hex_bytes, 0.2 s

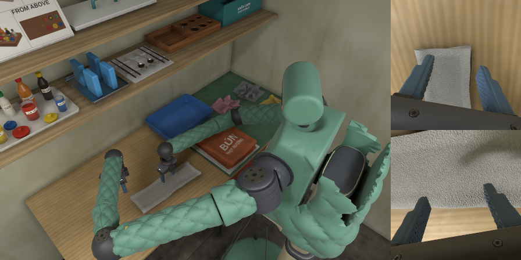R -153 1352 978, 0 100 -9, 65 7 76, 69. L -376 1289 866, 8 99 -13, -40 15 90, 55. Base. Camera 1440, 0 71 71, 100 0 0

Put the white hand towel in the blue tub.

7F27AA8497A38658EC5F18137B778576580B855803800800800
